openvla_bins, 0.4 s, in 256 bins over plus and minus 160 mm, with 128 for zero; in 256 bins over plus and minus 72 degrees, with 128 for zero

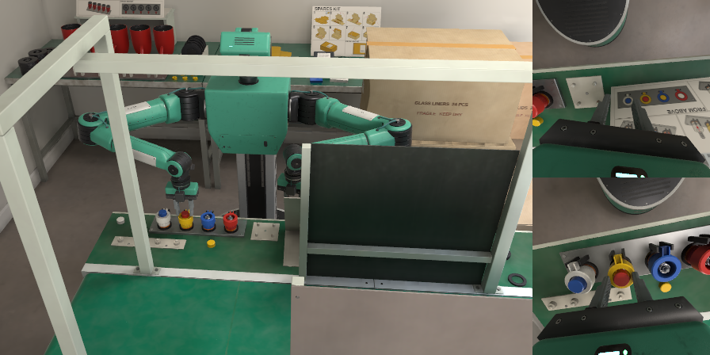R -301 126 1970, 1 83 56, 100 4 -8, 40. L 100 103 1941, 2 83 56, 94 18 -29, 40. Base. Camera 1293, -2 -83 -56

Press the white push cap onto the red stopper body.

105 117 126 128 128 128 111 128 128 128 128 128 128 92 128 128 128
